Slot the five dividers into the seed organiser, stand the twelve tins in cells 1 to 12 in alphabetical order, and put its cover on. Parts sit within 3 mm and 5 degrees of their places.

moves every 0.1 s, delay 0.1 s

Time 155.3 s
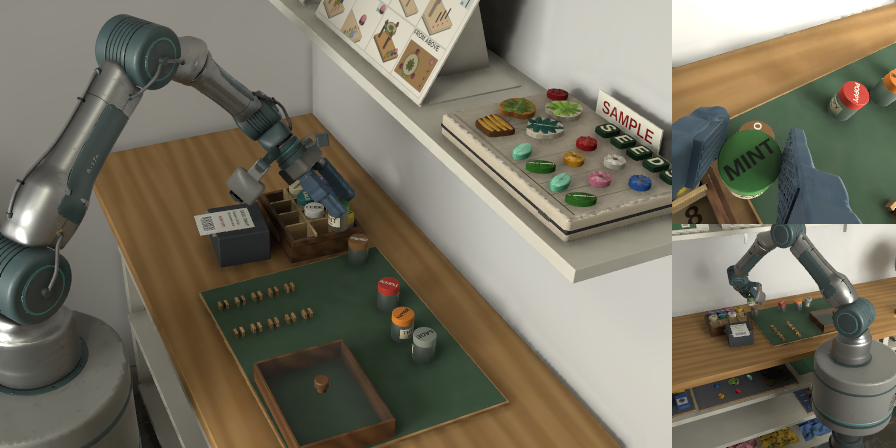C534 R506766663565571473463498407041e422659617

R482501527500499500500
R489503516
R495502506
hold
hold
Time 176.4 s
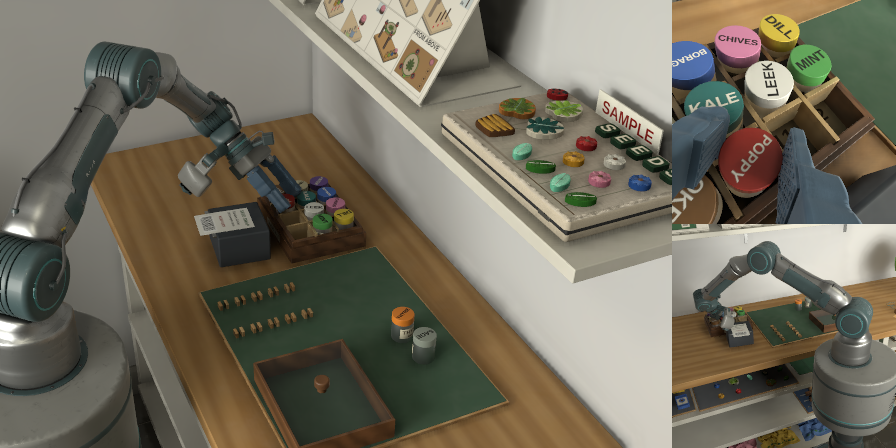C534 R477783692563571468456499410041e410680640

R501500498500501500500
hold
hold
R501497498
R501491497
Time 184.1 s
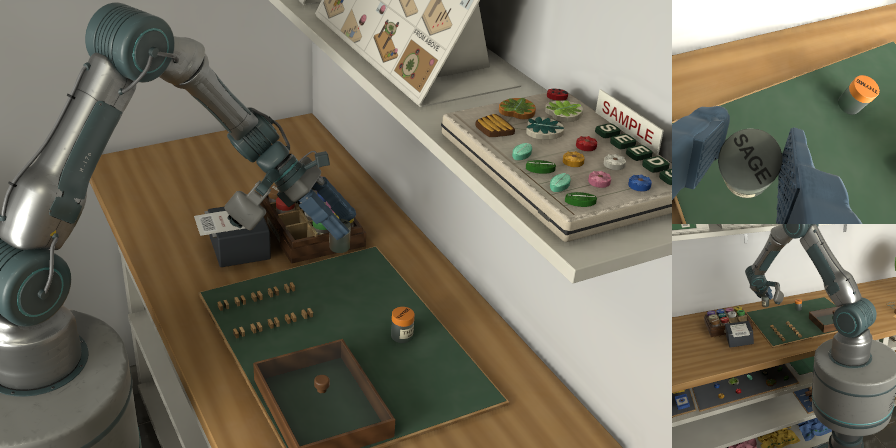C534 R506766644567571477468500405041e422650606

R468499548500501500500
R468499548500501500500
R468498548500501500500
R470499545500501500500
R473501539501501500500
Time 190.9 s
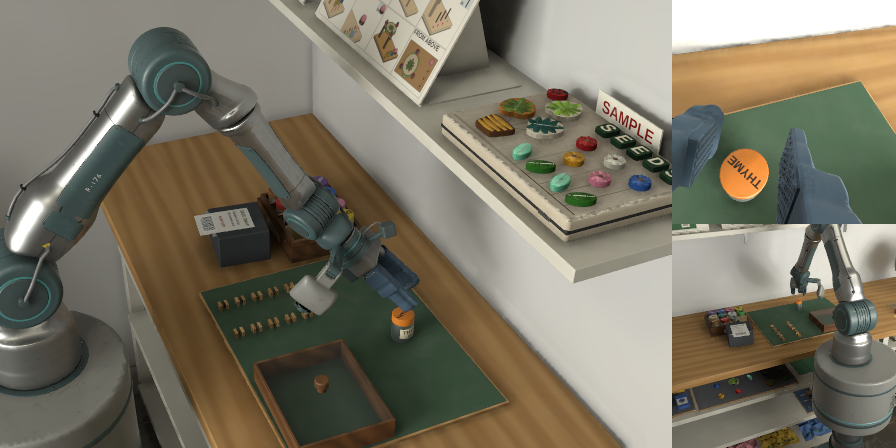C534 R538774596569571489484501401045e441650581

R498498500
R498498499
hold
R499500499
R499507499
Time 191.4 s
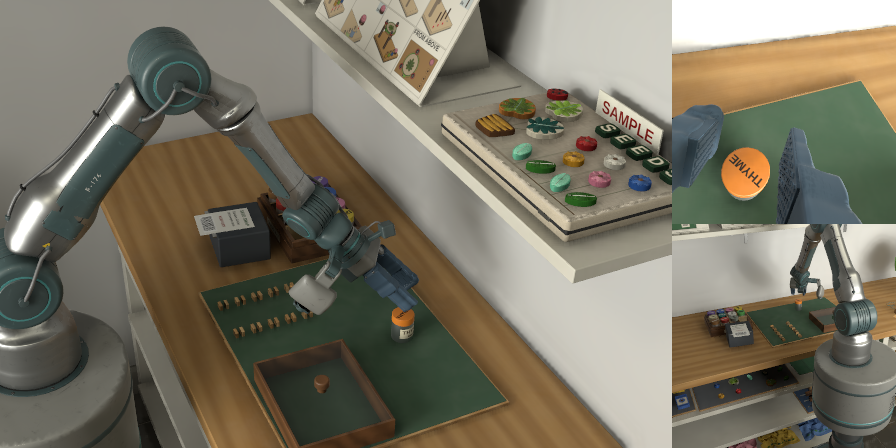C534 R538774597569571489484501401045e441650581

R498514499
R498520499
R499521500
R499518501
R499513501
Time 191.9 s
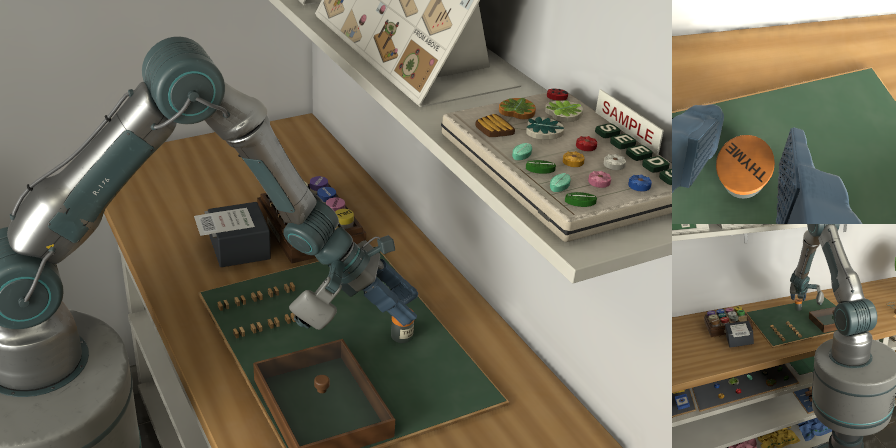C534 R538783597569571489484501401045e445655583

R498506501
hold
hold
R499498499500500500492
hold
hold
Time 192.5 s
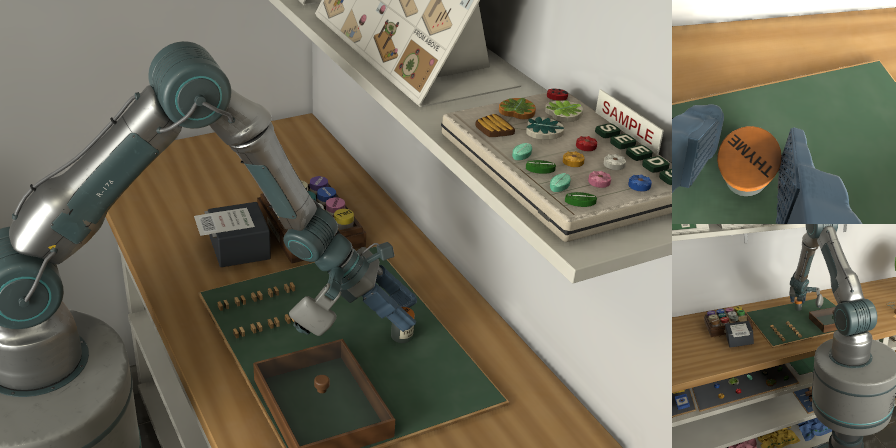C534 R538786597569571489484501401045e447657584

hold
hold
hold
R499492500500500500496
R499484500
R498471499
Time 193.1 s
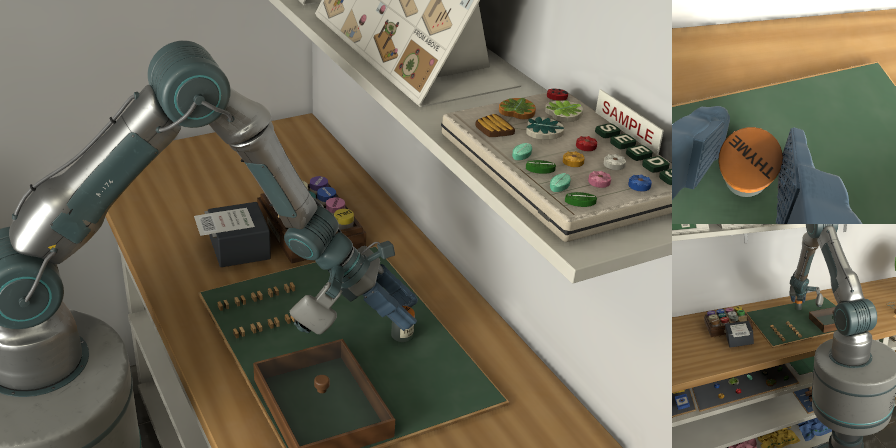C534 R538784597569571489484501401041e447657584

R497462500
R493459507500501500500
R486465517500502500500
R478479531500503500500
R471492541500503500500
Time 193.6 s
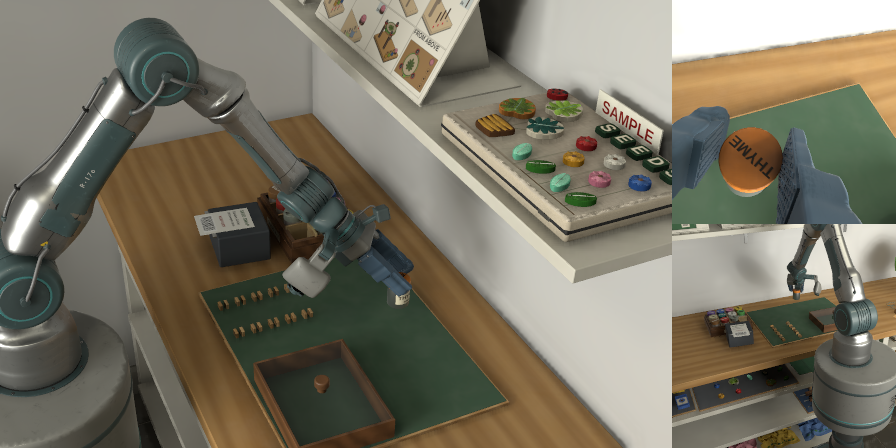C534 R534766602569571488482501402041e436647582

R468498545500503500500
R467499545500503500500
R467498545500503500500
R467499545500503500500
R467499545500503500500
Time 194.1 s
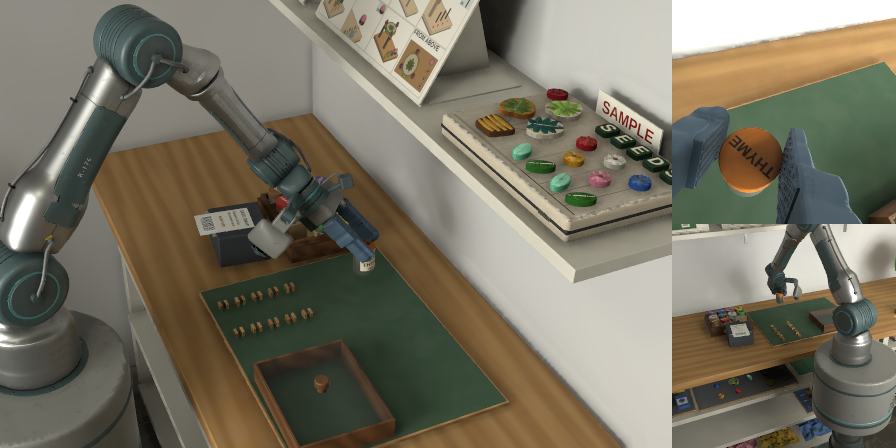C534 R518766626568571483476500403041e427647594

R467499546500503500500
R467499546500503501500
R467498545500503501500
R467498545500503500500
R468499545500504500500
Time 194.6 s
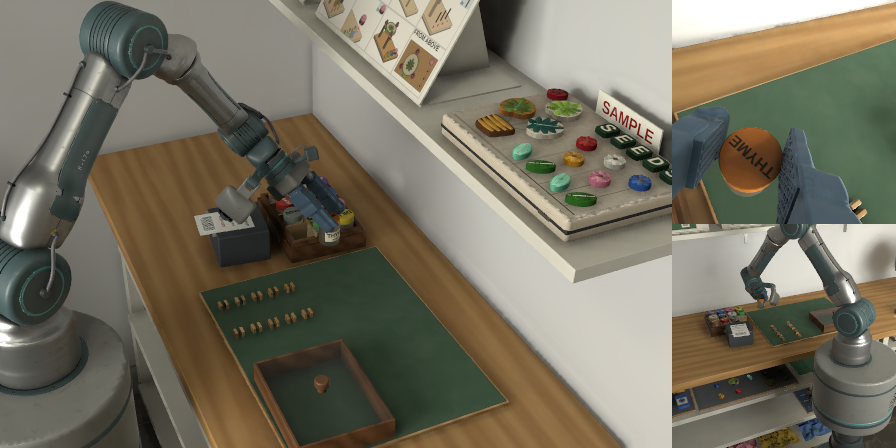C534 R501766650567571478470499405041e419650608

R470500542500504500500
R473501537500503500500
R481502525
R489503515
R495502505
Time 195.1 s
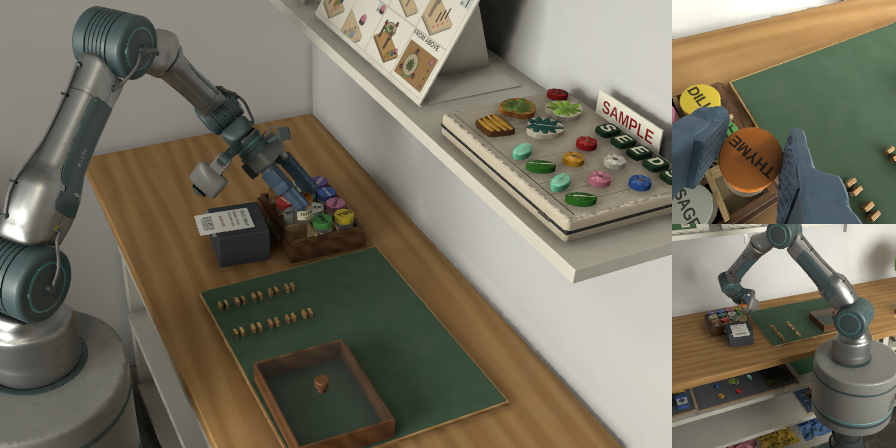C534 R488767668566571474465499406041e413657620

hold
R500498499
hold
R500500499
R500506499
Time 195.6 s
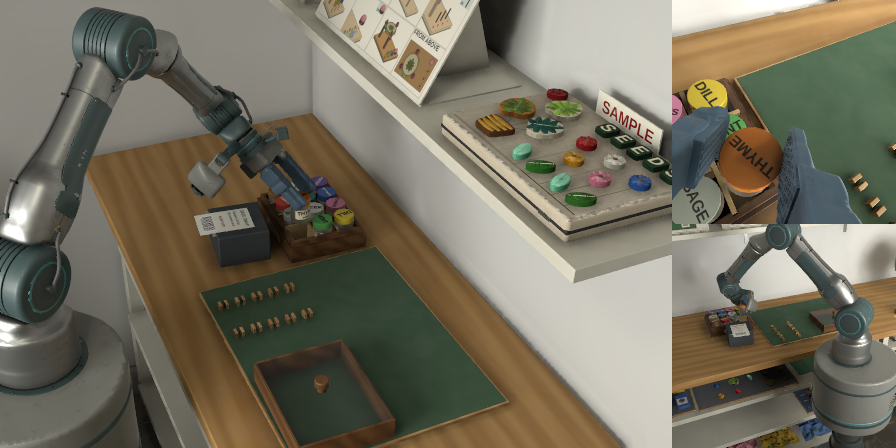C534 R487767669566571475465499406041e412657622

R501513499
R501516500
R500517499
R499518499
R499521499
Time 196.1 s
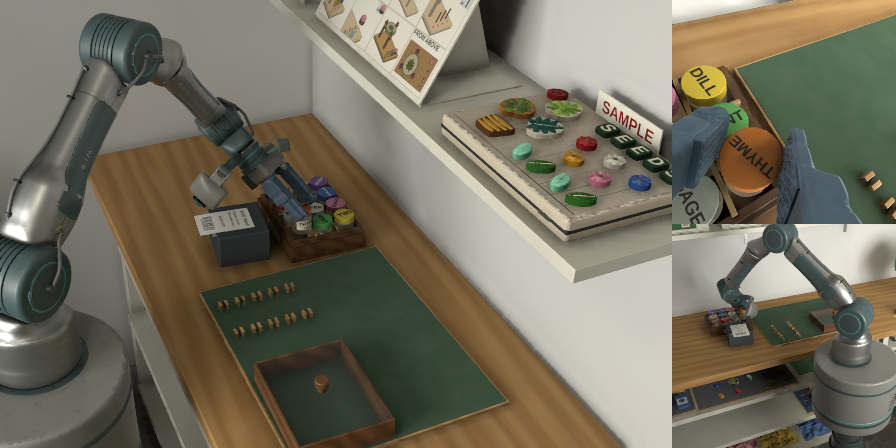C534 R487775669566571475465499406041e414661624

R500521500
R500517500
R499509499
hold
hold
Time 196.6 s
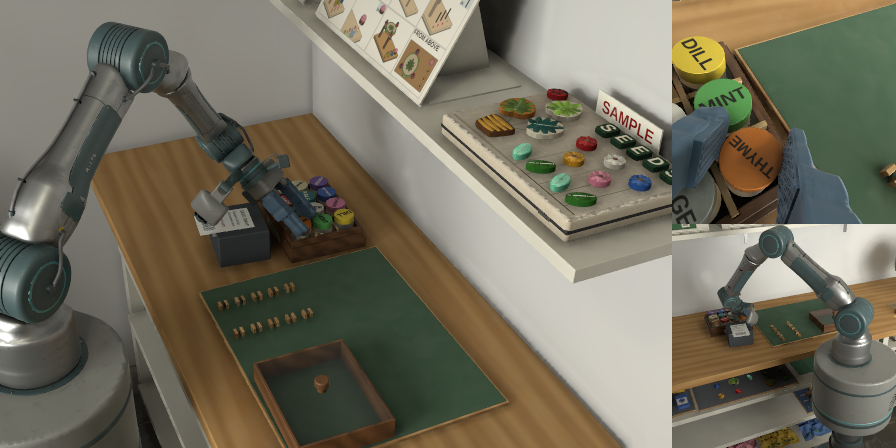C534 R487784669566571475465499406041e416666628

hold
R500499499500500500510
R500499499500500500504
hold
hold
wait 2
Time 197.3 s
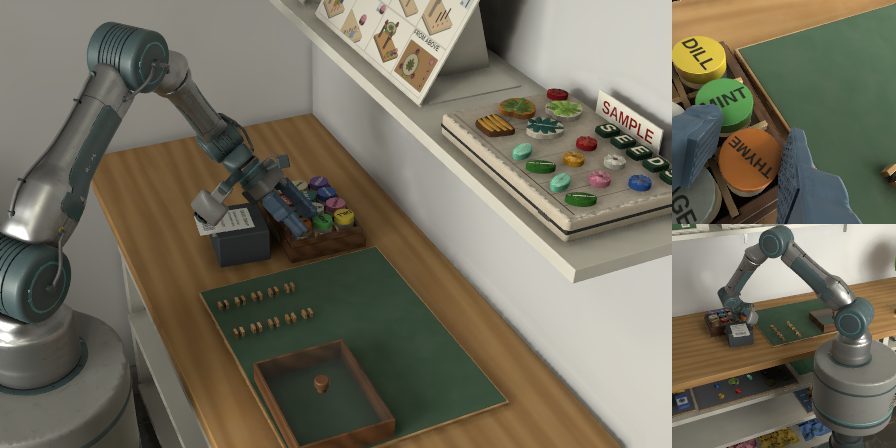C534 R487784670566571475465499406045e416666628

R500496498
R500490498
R499480497
R499469497
R500468486500502500491
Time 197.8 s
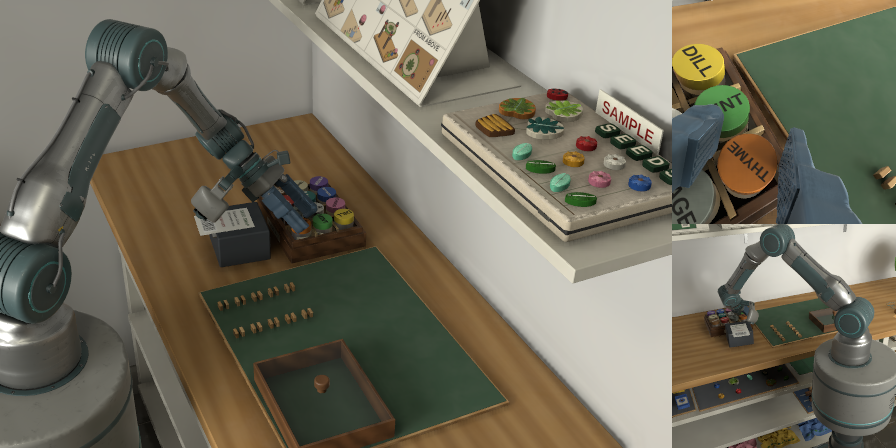C534 R487780669566571475465499406045e415664626

R503479467500504500500
R505491451500505500500
R505496444500505500500
R504498443500506500500
R504499443500506500500
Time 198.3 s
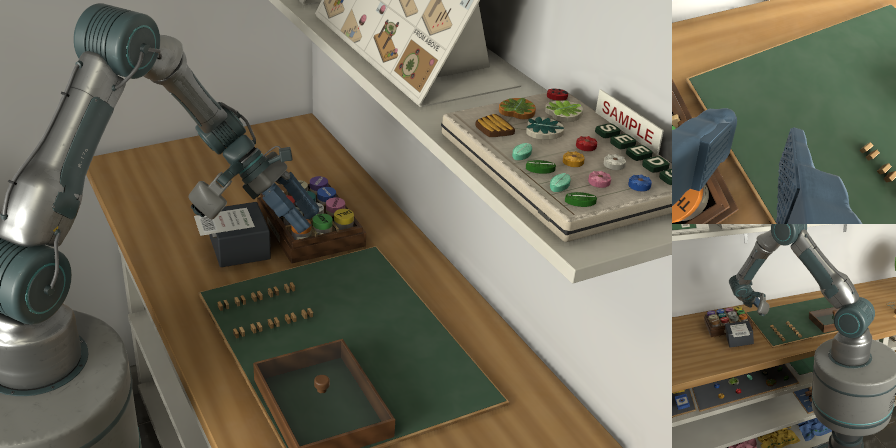C534 R489771651564571471460499408036e415653615

R504500443500506500500
R504499442500506500500
R504499442500506500500
R504499443500506500500
R504499443499506500500
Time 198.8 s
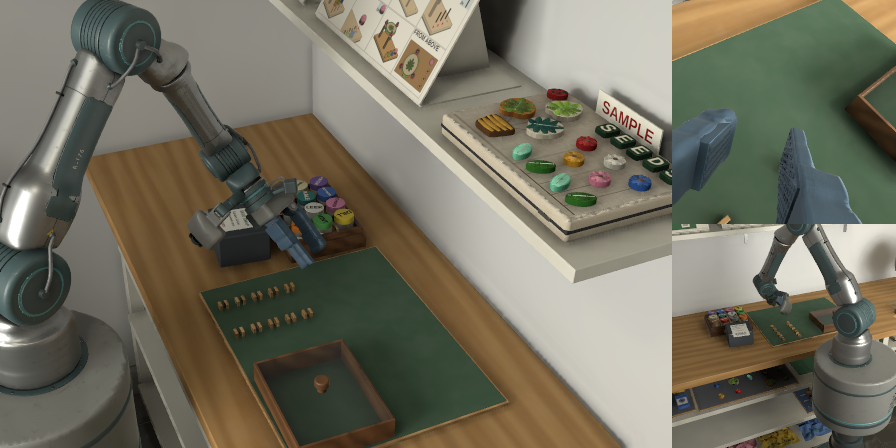C534 R492771621561571466451500413036e418645602

R504499443500506499500
R504499443500507499500
R504498443500506500500
R503499444499506500500
R503499443499506500500
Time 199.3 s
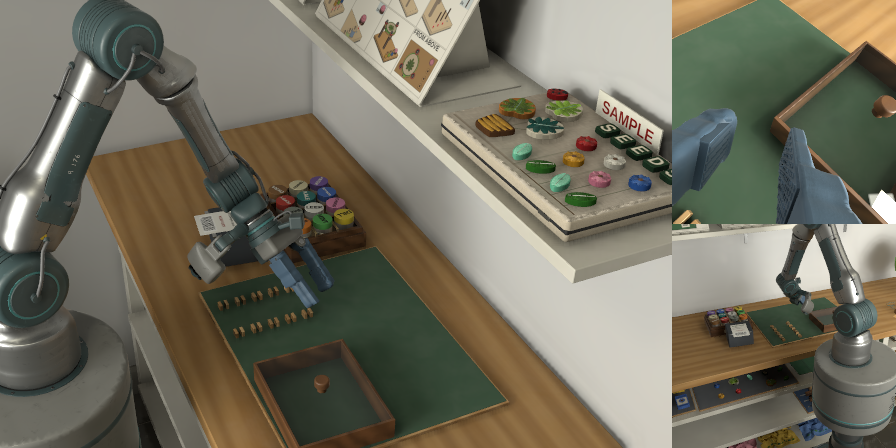C534 R495771592557572460442501419036e422641589

R503499443500506500500
R504498443500506499500
R503498446500506499500
R503499450500506499500
R502500460499505500500
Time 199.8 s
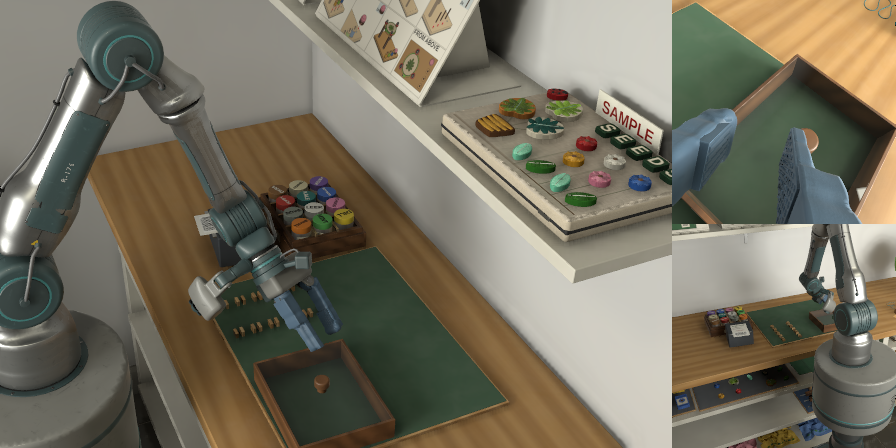C534 R497771562553572455434501425036e425639575

R501502473499503500500
R500502486
hold
hold
hold
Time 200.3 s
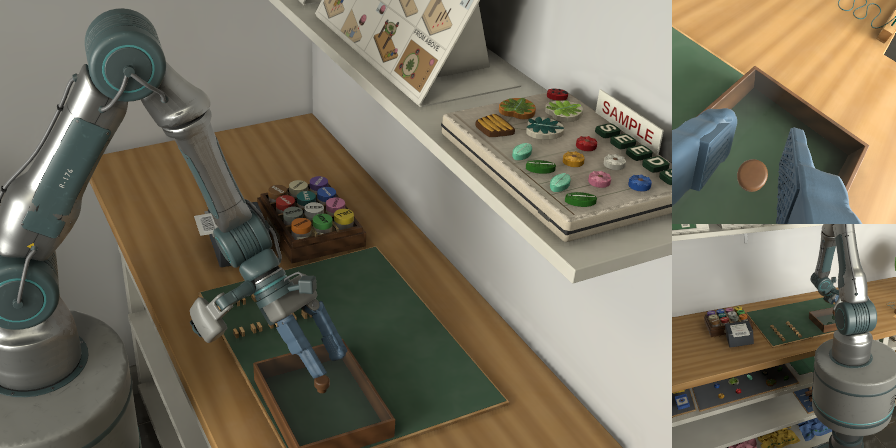C534 R498772549551571452431501428036e428639569

R498508500
R498518501
R498522501
R499520500
R499516500
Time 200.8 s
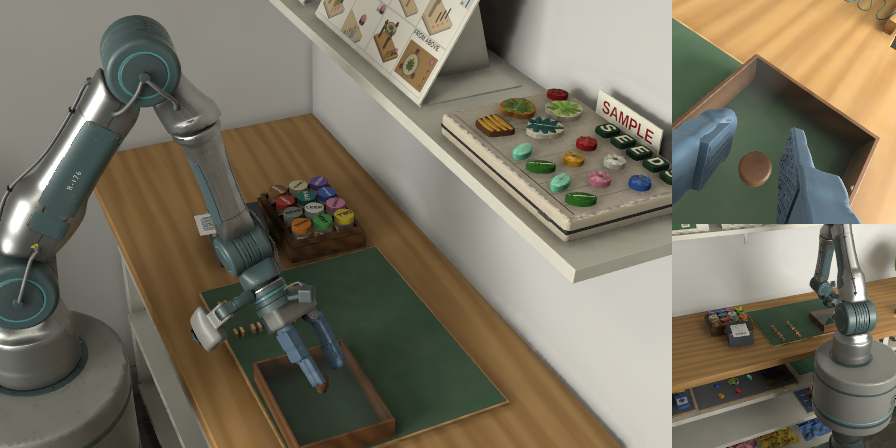C534 R498778550551571452430501428036e434643571

R500512502
R500506502
hold
hold
R499498499500500500464
hold
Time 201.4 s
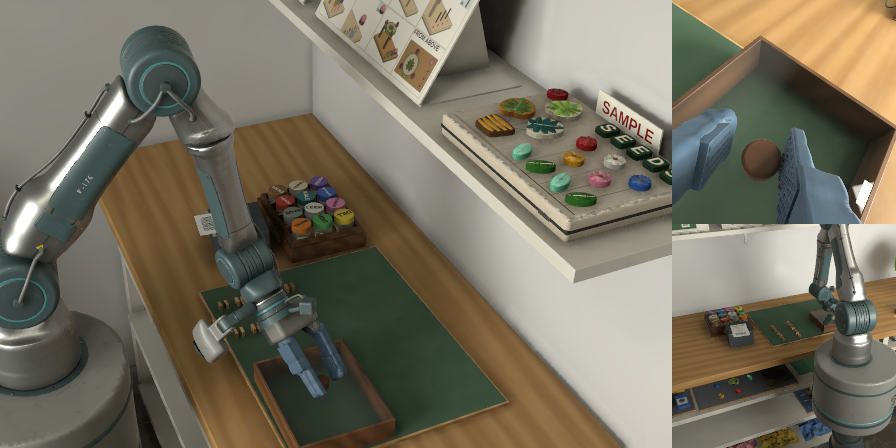C534 R498784550551571452430501428036e439647573

hold
R499499500
hold
hold
hold
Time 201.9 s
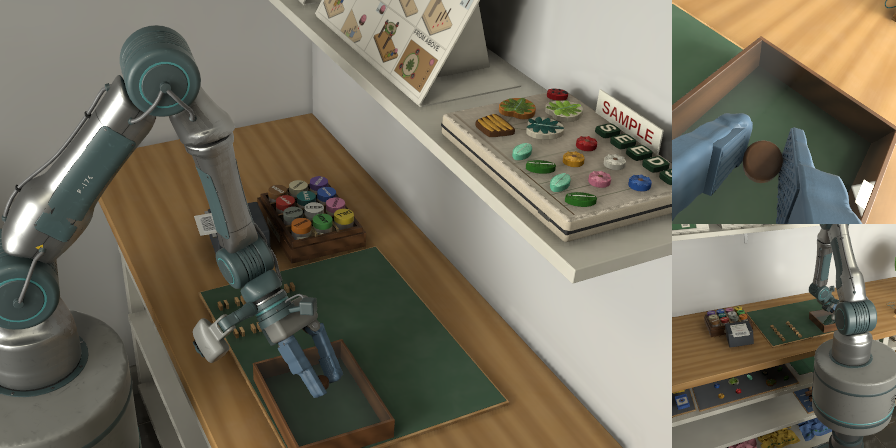C534 R499784550551571451430501428025e439647573

hold
R499492500
R499484500
R498471499
R498461500
R498455503
R498457509
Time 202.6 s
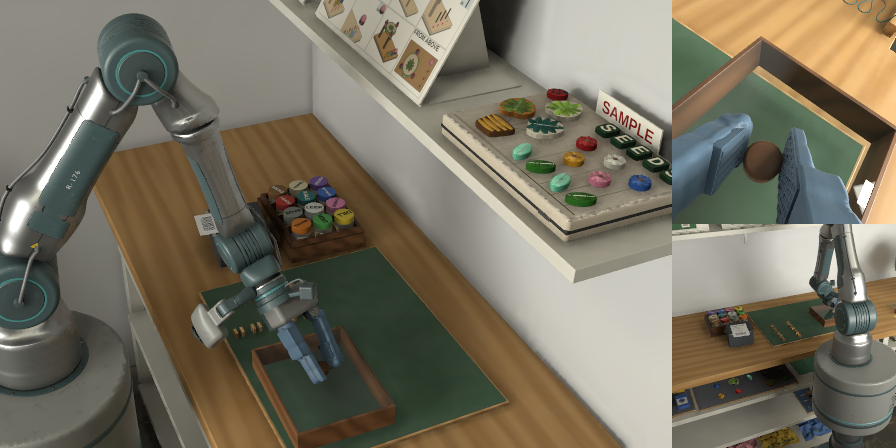C534 R498774550551571452431501428025e429640570

R498470526
R497484543
R497494553
R496498555
R496499555
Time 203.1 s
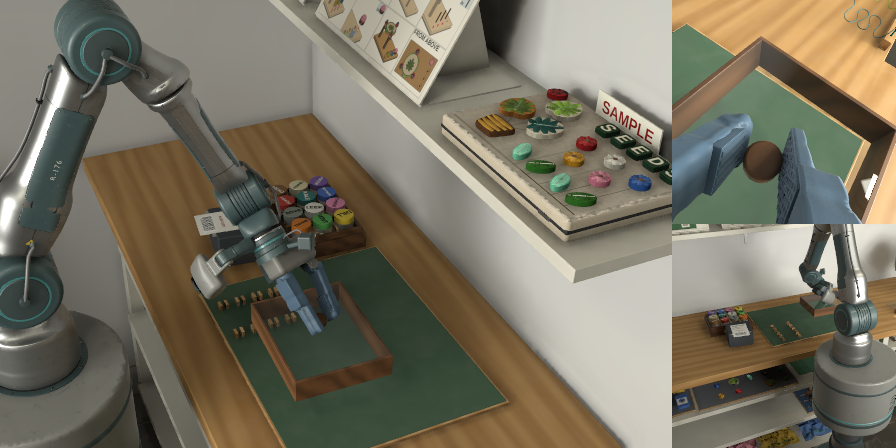C534 R498761567551571451430500428025e418635575

R496499556501500500500
R496498556
R496499555
R496499555
R497499555500500500500
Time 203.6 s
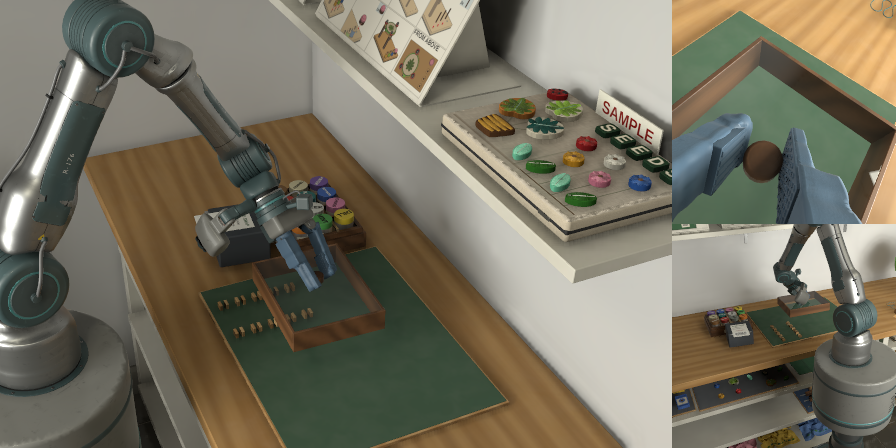C534 R496761596550571451430500429025e418640589

R497498556
R496498555
R496498555
R496498555
R497498555
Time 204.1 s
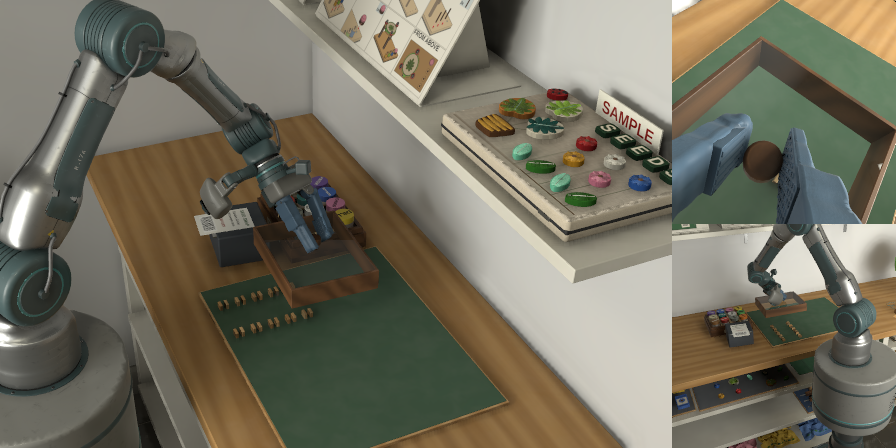C534 R494761626550571450430500429025e419648605

R497498555
R496498555
R496498555
R496498555
R497498555
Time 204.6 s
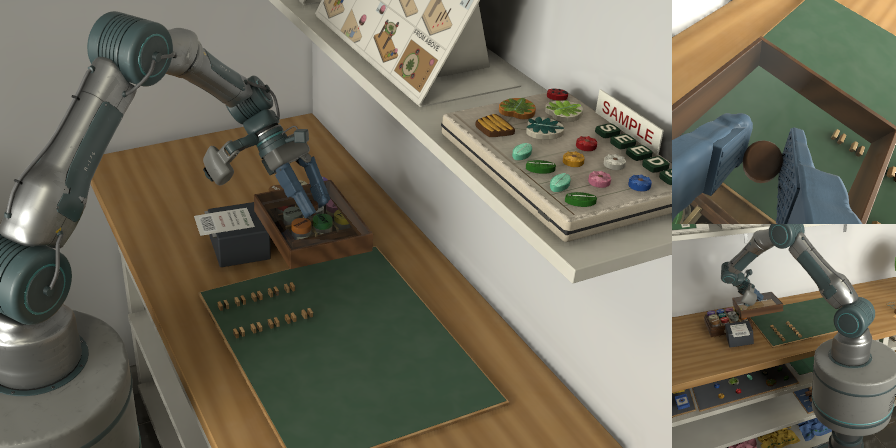C534 R492761655550571450429499429025e419660620

R497498554
R497499554500500500500
R497502549
R497506542
R499508527
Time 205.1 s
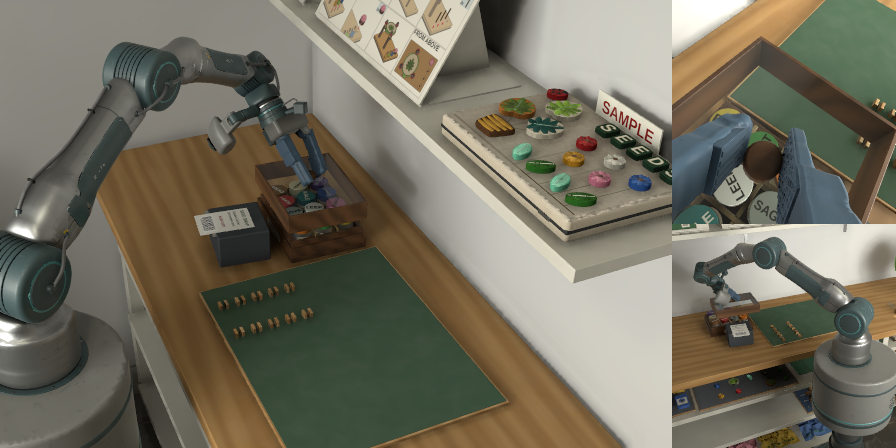C534 R490762684548571449429498430025e419681636

R499509513
R500505503
hold
hold
hold
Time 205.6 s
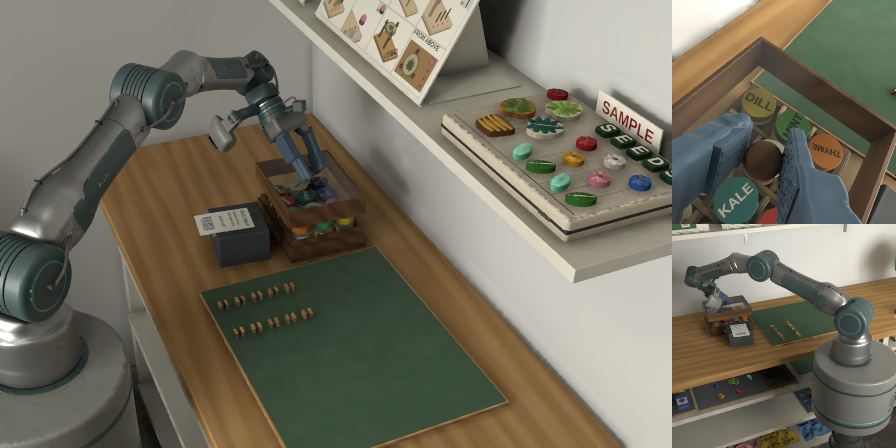C534 R490765692549571450430499429025e419691641

hold
hold
R500499498
R501499498
hold
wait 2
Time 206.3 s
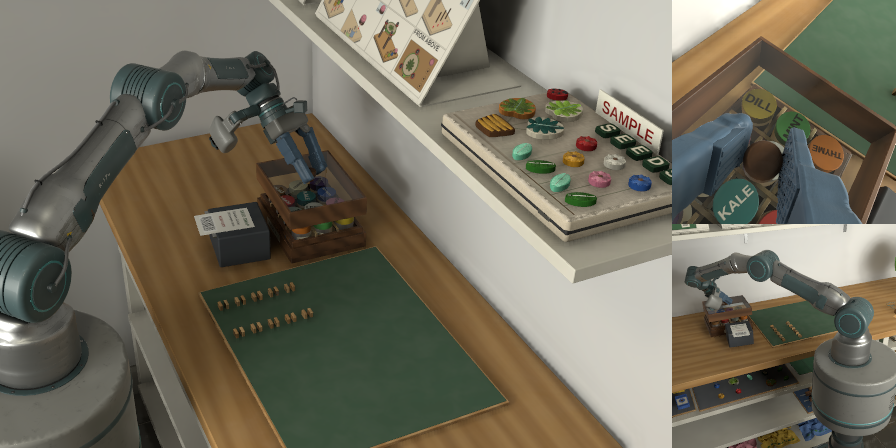C534 R490766692549571450429499429025e420691641

R499504499501500500500
R500511499502499499500
R500515498
R499515499
R499513499
R499511499
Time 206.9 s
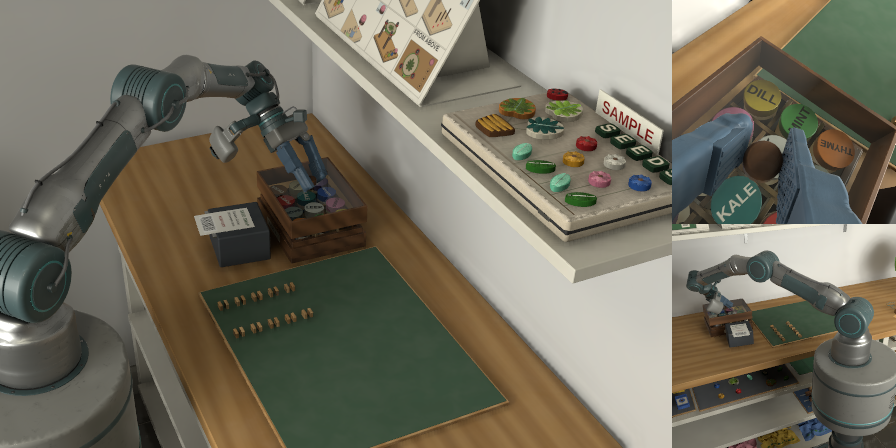C534 R491772692550571451430501429025e420692642

R499509499501500500500
R499508499
R499506498
R500503498
R500500499
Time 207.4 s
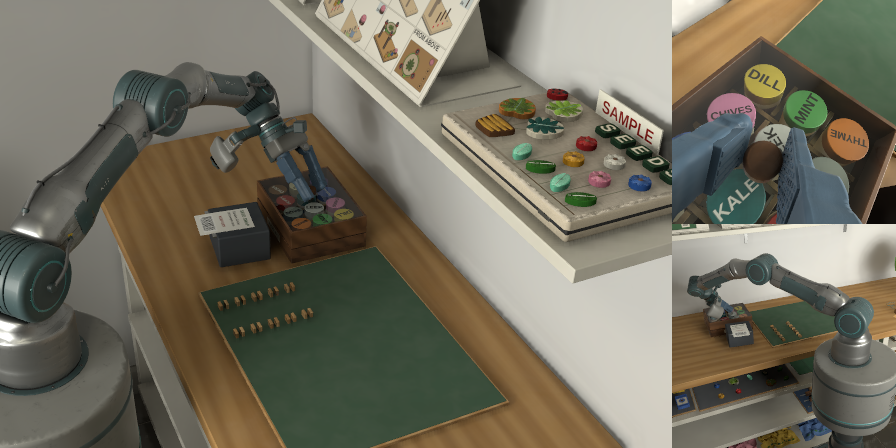C534 R490778692550572452430501429025e420695642

hold
R499499499
hold
R499500499500500500511
hold
hold
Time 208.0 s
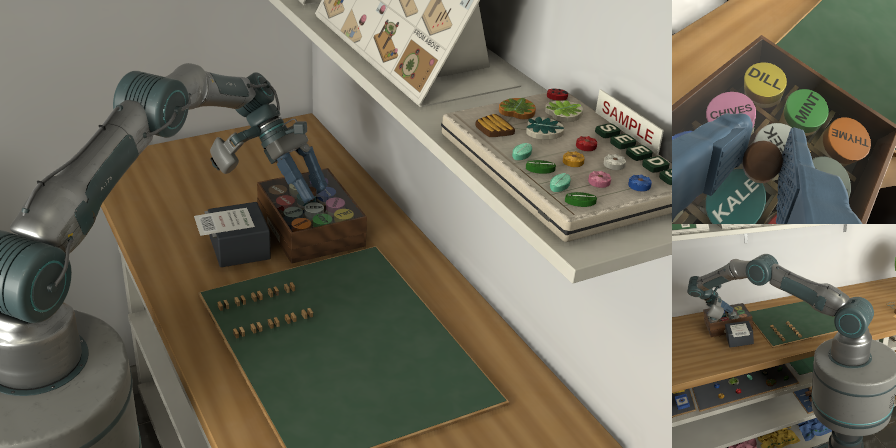C534 R491778692550572452430501429025e420695643

hold
R500499498500500500518
R499495498
R498489497
R497478496
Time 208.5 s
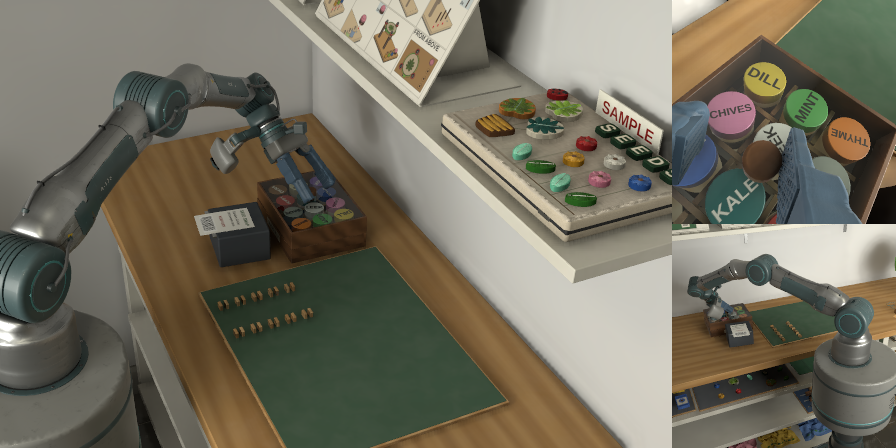C534 R490778692550572452430501429054e420695643

R496470494
R489466486
R482469476
R479472472
R480477474
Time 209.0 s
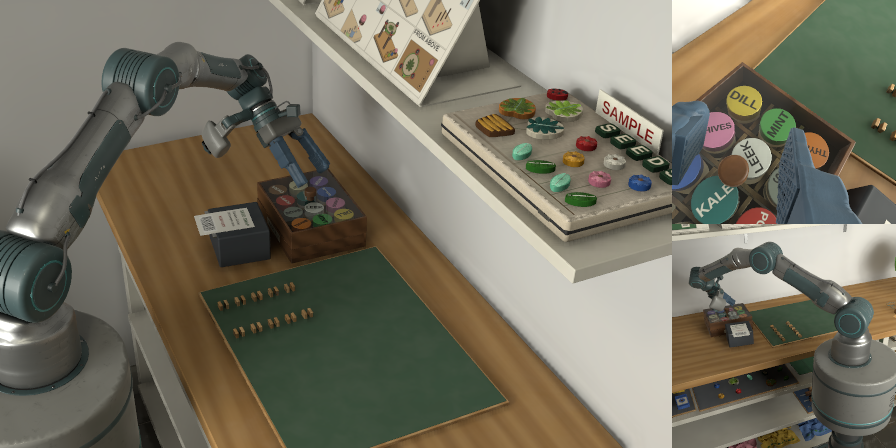C534 R486764686551572452430501428054e417680637

R485484481
R491490489
R496496495
hold
hold
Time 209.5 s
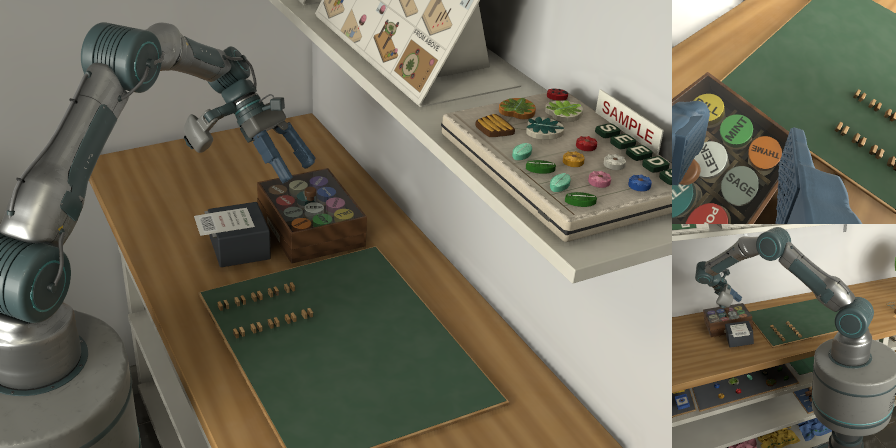C534 R480757678550572452430501428054e412667631

hold
hold
hold
hold
hold
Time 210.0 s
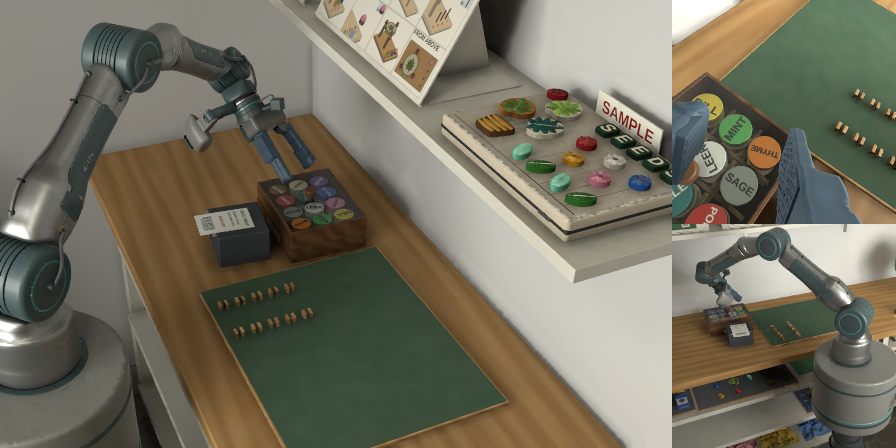C534 R480757678550572452430501429054e412668631

hold
hold
hold
hold
hold
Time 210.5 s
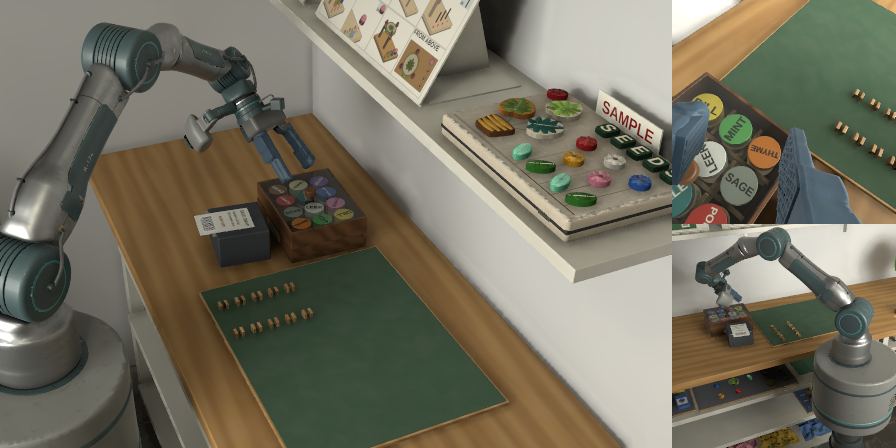C534 R480757678550572452430501429054e412668631

done
